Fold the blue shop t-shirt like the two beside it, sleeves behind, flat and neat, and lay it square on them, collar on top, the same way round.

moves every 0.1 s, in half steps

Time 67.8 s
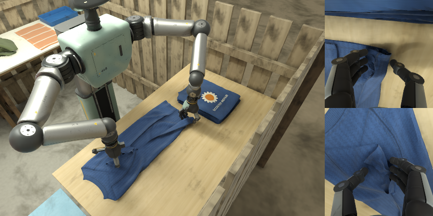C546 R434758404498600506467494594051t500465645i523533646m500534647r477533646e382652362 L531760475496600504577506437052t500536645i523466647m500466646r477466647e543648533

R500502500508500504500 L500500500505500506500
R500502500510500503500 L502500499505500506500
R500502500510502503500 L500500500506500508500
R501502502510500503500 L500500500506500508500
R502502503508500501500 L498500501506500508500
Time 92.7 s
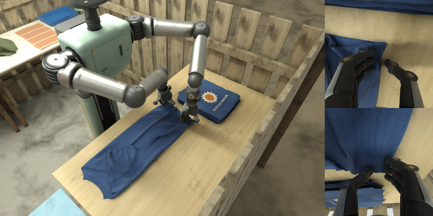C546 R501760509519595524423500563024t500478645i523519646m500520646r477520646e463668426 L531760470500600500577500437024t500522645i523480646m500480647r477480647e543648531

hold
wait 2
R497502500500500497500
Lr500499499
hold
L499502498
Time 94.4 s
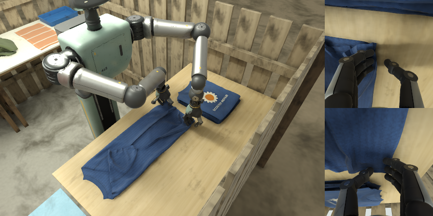C546 R498760511520595524423500563024t500478645i523518646m500520646r477520646e463668427 L536760466500600500577500437024t500522645i523480646m500480647r477480647e542649528

R489504506i500506502 L508500491
R489502506i500507502 L509500493r500500499
R489504506 L509500493
R489504506i500507502 L509502493
R491504505i500507502 L507500492
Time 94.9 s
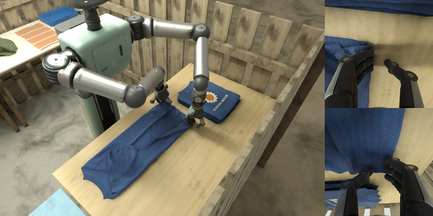C546 R496760512519595524423500563024t500478645i523519646m500520646r477520646e463669427 L539761464500600500577500437024t500522645i523480646m500480647r477480646e542649526

R492504503 L505500493
R492504503i500508503 L505500496
R494504505 L503500498
Ri500508503
hold
R496504501i500508502
hold
Ri500509502
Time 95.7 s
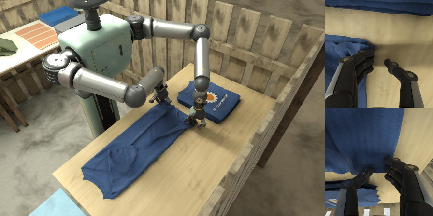C546 R495760513519595523423500563024t500478645i523520646m500520646r477520646e463669428 L540761463500600500577500437024t500522645i523480646m500480647r477480646e542649525

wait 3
L497502500
Ri500506502
L498504501
L498506501
L498506501
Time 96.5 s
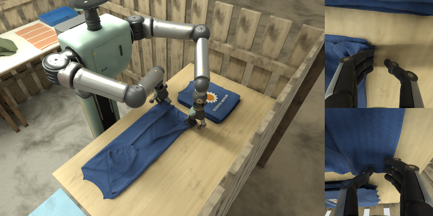C546 R495760513519595524423500563024t500478645i523521647m500520646r477520646e463669428 L540762463500600500577500437024t500522645i523480646m500480647r477480646e542650525

Ri500506503 L497504500
hold
Ri500505502
L498500501
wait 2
L498502501
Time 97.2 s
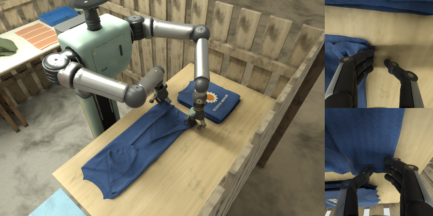C546 R495760513519595524423500563024t500478645i523520647m500520646r477520646e463669428 L540762463500600500577500437024t500522645i523480646m500480647r477480646e542650525

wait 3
L497502500
hold
L497502500
hold
Ri500505501
L498500501
hold
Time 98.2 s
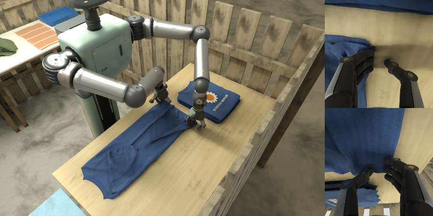C546 R495760513519595524423500563024t500478645i523520646m500520646r477520646e463669428 L540763463500600500577500437024t500522645i523480646m500480647r477480646e542651525

L498502501
hold
hold
Ri500504502
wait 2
L499502498
L500502497
L502500496500502500500i500499501
L503502495500504500500
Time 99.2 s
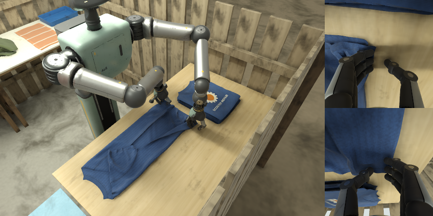C546 R495760513519595524423500563024t500478645i523520647m500520646r477520646e463669428 L540763463500600500577500436024t500522645i523480646m500480647r477480646e542651524

L504502492499504498500i500500501
L505502491499506498500
L507502489500506500500i500501500
L507502487500506500500
L507502487498508501500
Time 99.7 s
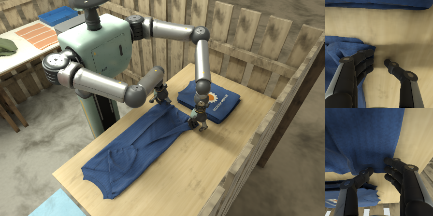C546 R495760513519595524423500563024t500478645i523520647m500520646r477520646e463669428 L542763460500600501574500433024t500522645i523480647m500480647r477480646e541651522

L507502487497508500500
L509502485499508498500
L510502484500508500500e494492479
Re501496502 L510502484500508500500i500501500e498494481
L510502484499508498500
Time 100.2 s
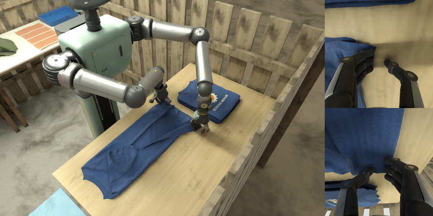C546 R495760513519595524423500563024t500478645i523520647m500520646r477520646e464669428 L545763456500600501569501427024t500522645i523480647m500480647r477480646e540650518

L509502485499508498500
L509500488500508500500
L510502487500508500500
L510502487499506498500
L506502488497506500500
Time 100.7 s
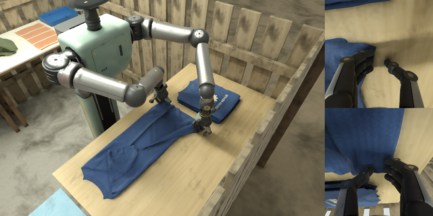C546 R495760513519595524423500563024t500478645i523520647m500520646r477520646e464668428 L548763453500600501564500423024t500522645i523480647m500480647r477480646e539650514

L505502491498506501500
L504502492500504500500
L504502492499504498500
Ri500505501
L500502497500502500500i500499500
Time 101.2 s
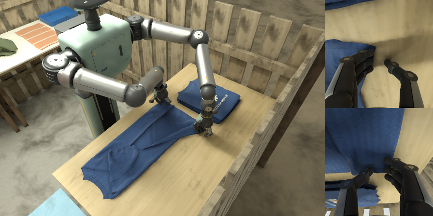C546 R495760513519595524423500563024t500478645i523520647m500520646r477520646e464668428 L549763451500600500560500420024t500522645i523480647m500480647r477480646e538650512

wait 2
L500502500
R498504501
hold
R498502501i500504502 L498500501
R498500501 L498498501i500501501
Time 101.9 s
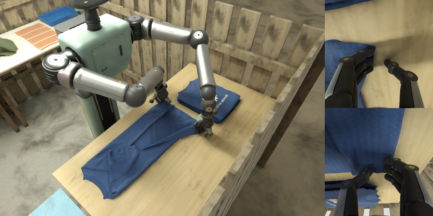C546 R495760513519595524423500563024t500478645i523521647m500520646r477520646e464668428 L550763451500600501560501420024t500522645i523480646m500480647r477480646e538650511

R498496501 L500496500
R497492500 L500492500499498498500i500501500
R497488500 L497488500
R497484500i500501500 L496484501500498500500i500500499
R497482500i500497499 L497484500
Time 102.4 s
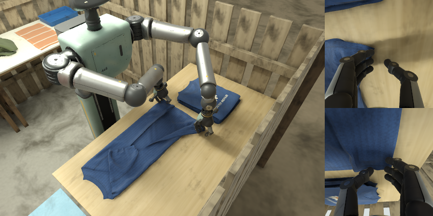C546 R495757513520595524423500563024t500478645i523524648m500520646r477520646e464667427 L550760451500600500561500421024t500522645i523481646m500480647r477480646e539649512

R496482498 L497484500500496500500
R496482498i500497499 L497486500500494500500
R498482497498500501500 L498488501500490500500
R495484494497500502500 L498492501500482500500
R491484492495500504500 L498494501500474500500
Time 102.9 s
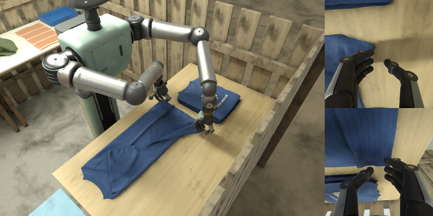C546 R494752511518596522423500563024t500478645i523520647m500520646r477520646e464664427 L550757451500600500570500428024t500522645i523480646m500480647r477480646e539647513

R489484489494500505500 L496494501500470500500
R486484485494500505500 L496492501500468500500
R482486481494500505500 L495494504500468500500
R480486475494500505500 L495494504500468500500
R479484470494500505500 L494494502500468500500
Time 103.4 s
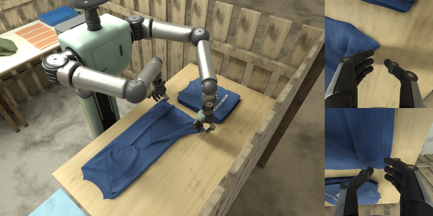C546 R490748506514598517423500563024t500478645i523520647m500520646r477520646e465660426 L549756451500600500588500452024t500522645i523480646m500480647r477480646e540648515

R475484468494500505500 L494494502500466500500
R470486462492500506500 L494494505499466498500
R470488458492500506500e496464475 L494494505499466498500
R467488455494500505500e495452474 L492496506500466500500
R465490452494500505500e490468467 L492496506500468500500
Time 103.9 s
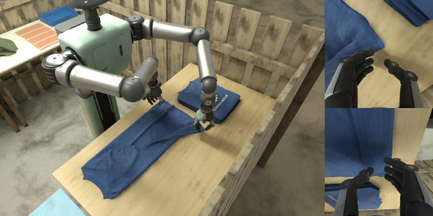C546 R482744495509599511423501563024t500478645i523520647m500520646r477520646e464652420 L548754453500600500599500483024t500522645i523480646m500480647r477480646e540650518

R462490448494500505500e486484463 L491496505500468500500
R461492447494500505500e487470464 L492498506500470500500
R461492447495500507500e485452468 L491498507500470500500
R459492448495500507500 L492496506500470500500
R459494448494500505500 L492498506500474500500e501500504
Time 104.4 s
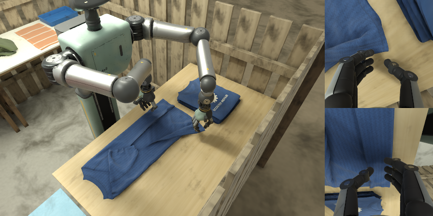C546 R472742480504600506423500563024t500478645i523520647m500520646r477520646e460644410 L546754454500600500599500512024t500522645i523480646m500480647r477480646e541651520

R461496447494500505500 L492498506500476500500
R465498452495500504500 L492498506500476500500
R467498455495500504500e481478472 L492500506500478500500
R470498458e482462481 L494500505500482500500
R470500462497500502500e484468482 L492500506500484500500
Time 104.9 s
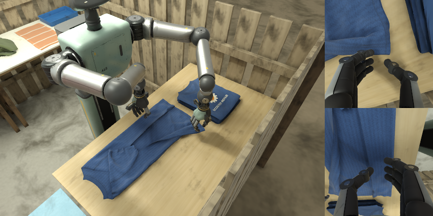C546 R463741467502600502423500563024t500478645i523520647m500520646r477520646e454638402 L545753455500600500595500531024t500522645i523480646m500480647r477480646e541652522

R475500468497500502500 L494500505500486500500
R480500475 L495500504500488500500
R486500483498500501500
R489500489 L497500502500496500500
hold
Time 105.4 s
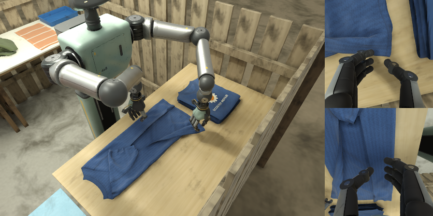C546 R459741462500600500423500563024t500478645i523520647m500520646r477520646e451636398 L544753456500600500592500539024t500522645i523480646m500480647r477480646e541652523

hold
R500502500
hold
Li500499501
Lt500508503i500487504m500492503r500488504
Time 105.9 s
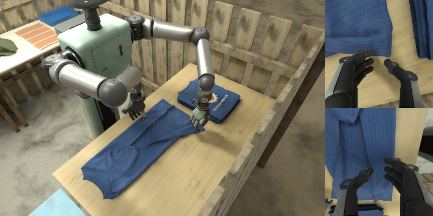C546 R459741462500600500423500563024t500478645i523520647m500520646r477520646e451636397 L544753456500600500592500539025t500522645i523479647m500480647r477480646e541652523

Lt500525506i500468505m500475505r500465504
Lt500539503i500442496m500458502r500438494
Lt500544498i500440486m500456497r500434481
Li500458484m500469495r500452479
Li500479488r500479488
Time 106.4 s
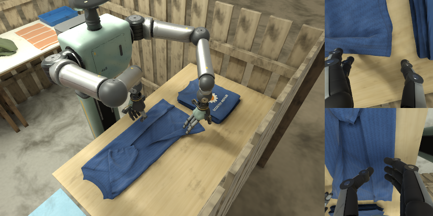C546 R459741462500600500423500563024t500478645i523520647m500520646r477520646e451636397 L544753456500600500592500539121t500568648i523411639m500429648r477404634e541652523

Lt500511496i500487491r500490492
Li500490493
Lt500502498i500492494m500501499
Lt500497499m500505500
L497500500t500493500m500508500
